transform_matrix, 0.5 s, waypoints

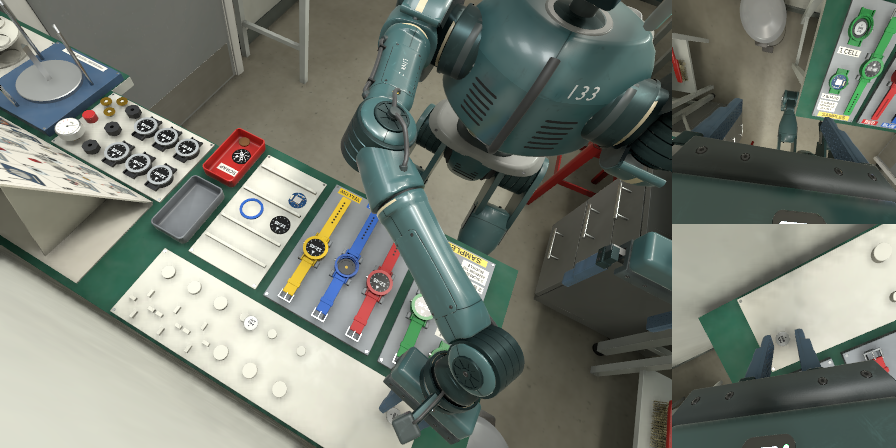R 610 62 40, 36 -8 -93, -18 -98 2, 31. L 343 232 179, 0 0 -100, 0 -100 0, 110. Base. Camera 676 -68 622, -44 -17 -88, -51 85 9
right matrix: 0.917 -0.178 0.356 0.610 -0.160 -0.984 -0.080 0.062 0.365 0.017 -0.931 0.040; gripper: 0.031
left matrix: 1.000 0.000 0.000 0.343 0.000 -1.000 0.001 0.232 0.000 -0.001 -1.000 0.179; gripper: 0.110
base: 0.000 0.000 0.000

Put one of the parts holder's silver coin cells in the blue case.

right matrix: 0.934 -0.147 0.327 0.614 -0.136 -0.989 -0.056 0.067 0.331 0.007 -0.943 0.010
left matrix: 1.000 0.000 0.000 0.343 0.000 -1.000 0.000 0.232 0.000 0.000 -1.000 0.179
